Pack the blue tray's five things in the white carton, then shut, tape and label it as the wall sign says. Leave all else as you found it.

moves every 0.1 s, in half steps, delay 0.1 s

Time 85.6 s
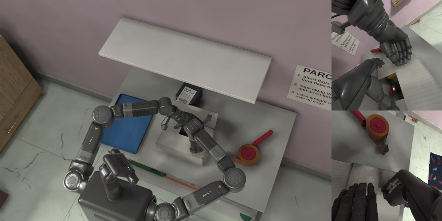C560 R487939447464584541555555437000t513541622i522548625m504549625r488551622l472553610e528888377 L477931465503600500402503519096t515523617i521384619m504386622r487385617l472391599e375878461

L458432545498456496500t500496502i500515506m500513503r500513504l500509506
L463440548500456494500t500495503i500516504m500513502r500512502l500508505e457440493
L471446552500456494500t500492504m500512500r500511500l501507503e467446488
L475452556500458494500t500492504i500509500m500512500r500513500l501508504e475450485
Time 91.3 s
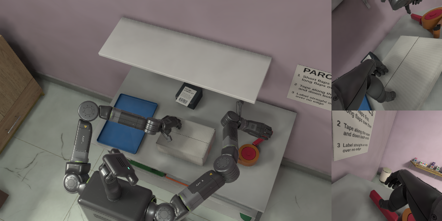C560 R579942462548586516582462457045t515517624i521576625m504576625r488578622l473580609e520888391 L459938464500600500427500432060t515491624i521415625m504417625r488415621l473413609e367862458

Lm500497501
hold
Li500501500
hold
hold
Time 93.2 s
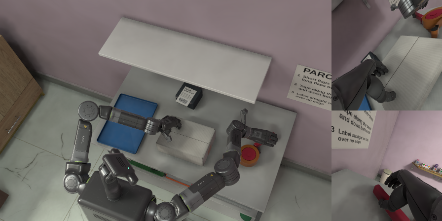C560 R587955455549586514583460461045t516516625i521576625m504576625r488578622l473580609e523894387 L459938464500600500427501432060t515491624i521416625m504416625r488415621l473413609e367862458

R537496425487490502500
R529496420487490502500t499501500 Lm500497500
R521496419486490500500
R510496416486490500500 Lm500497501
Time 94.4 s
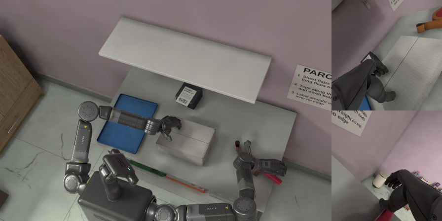C560 R587955411544590501589456490044t515517624i521576625m504576625r488578622l473580609e536892340 L459938464500600500427501432060t515491624i521416625m504415625r488415621l473413609e367862458

R491452489495478511500
R492450503499466518500 Lm500499500
R483460509499458524500 Lt500501501
R471476508500450530500
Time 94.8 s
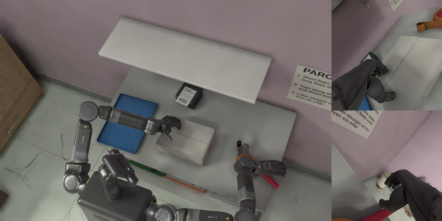C560 R584948410533594507594466509045t515517624i521576625m504576625r488578622l473580609e534892328 L459938464500600500427501432060t515491624i521416625m504415625r488415621l473413609e367862458

R462486508498446531500
R456494508500444533500
R456496508500444533500
R455496510500444533500 Lm501500501
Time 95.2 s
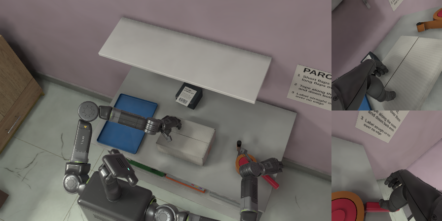C560 R576947412509599513590486542045t514517624i521576625m504576625r488578622l473580609e532895318 L459938464500600500427500432060t515490625i521416625m504415625r488415621l473413609e367862458

R458496510500446530500t501500500 Lt500502499
R468496508501460523500
R482496505500476514500
hold
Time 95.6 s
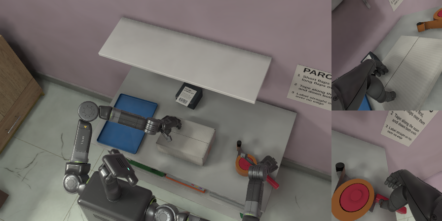C560 R569946414490599514576499565045t515517624i521576625m504576625r488578622l473580609e531895316 L459938464500600501427501432061t515491624i521416625m504415625r488415621l473413609e367862458

hold
hold
R506506476t500503500i500498500m500497500r500497500l500497500e492514482
R514518456500498500500t500505500i500496500m500495500r500495500l500495500e488522469
R514534459i500496500m500495500r500495500l500495500e488520472 Lm499500500
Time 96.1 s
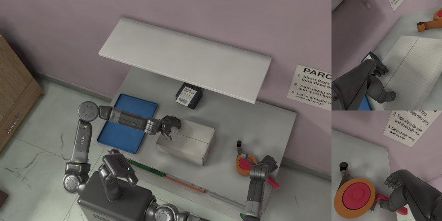C560 R570947412489598513575500566043t515518624i521576625m504575625r488576622l473578609e530897313 L459938464501600501427501432061t515492624i521416625m504416625r488415621l473413609e367862458

R508542480t500505500i500496500m500495500r500495500l500495500e494508492 Lt499500500
R500546497t500504500i500496500m500495500r500495500l500495500
R497546500t500504500i500496500m500495500r500495500l500495500
R497536500t500504500i500496500m500494500r500495500l500495500
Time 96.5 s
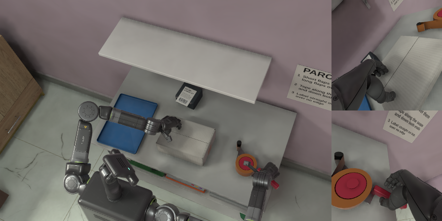C560 R572955408488598513575500567031t515523625i521570625m504569626r488570622l473572609e530898312 L459938464500600500427501432061t515491624i521416625m504415625r488415621l473413609e367862458

R499524499t499505500i500496500m500494500r500495500l500495500 Lt500500501
R497508500t499505500i500496500m500494500r500495500l500495500 Lm501501500
R497502500t500505500i500496501m500500499r500495500l500495500
Rt500500499i500496501r500495500l500495500
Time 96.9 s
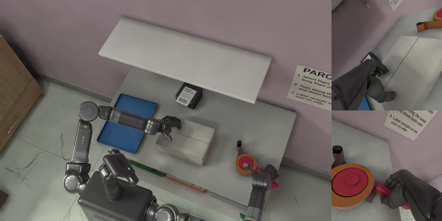C560 R572960408488598513575500567021t515528625i521565625m504563626r488563622l473565609e530898313 L459938464500600500427500432060t515491625i521416625m504415625r488415621l473413609e367862458

Ri500495500r500495500l500495500
Ri500493499m500501500r500500499l500495500
R501498496500502500500t500502500i500497499r500499499l500498500
R516496482500512500500t501516496i500493497m500497499r500498499
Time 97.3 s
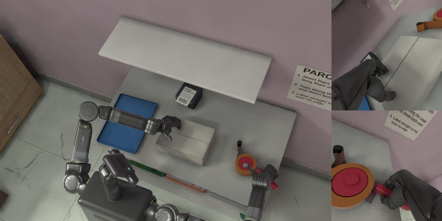C560 R572960408488598513575500567021t515526624i521561626m504565625r488560622l472559609e530898313 L459938464500600500427500432060t515491625i521416625m504415625r488415621l473413609e367862458

R534496466500526500500t503529490i500487495m501494498 Lt500500499m500501501
R547496456500534500500t504536485i499482493m501491497r500496499
R549494453500536500500t504533486r500495498l500497499
R548494455500534500500t503533486i499480493
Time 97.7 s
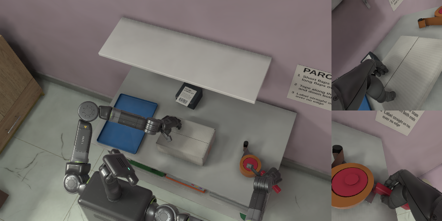C560 R578960402490598515584500554016t516530624i521561625m504562624r487561622l472560609e529899310 L459938464500600500427501432060t515491624i521416625m504415625r488415621l473413609e367862458

R547494456500534500500i499480492
R550494456499534499500l501498500
R545494457499534499500e497506497
R533496468500526500500e497506500
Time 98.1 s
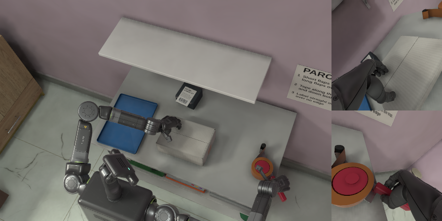C560 R588960393494598516594500534016t516530624i520561626m504561624r487560621l472558609e528899309 L459938464500600501427501432060t515491624i521416625m504415625r488415621l473413609e366862458

R518496481500514500500e499506499 Lt501500501
Lm500501500
R500496497499502499500
hold
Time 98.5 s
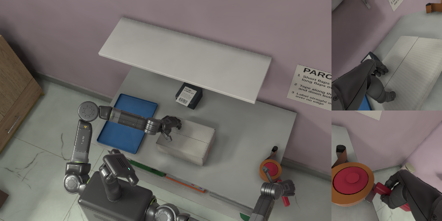C560 R592960390496598517597500525016t516530624i519561626m504561624r487559621l473558609e528900309 L459938464500600501427501432060t515491625i521416625m504416625r488415621l473413609e366862458

Lt501500500
hold
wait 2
R499494501
Rt501533485r501496499
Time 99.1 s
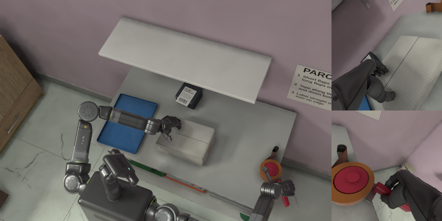C560 R592960390496598517597500525016t516530624i519561626m504561624r487559621l473558609e528900309 L459938464500600500427500432060t515491624i521416625m504416625r488415621l473413609e366862458

hold
Lt501499500
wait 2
R497498500500498500500t500517495i501490497m500497499r500498499
R497502497500496497500t500499500i500499500m500499500r500499500l500499500
R498506496500496497500i500501500m500501500r500501500l500501500
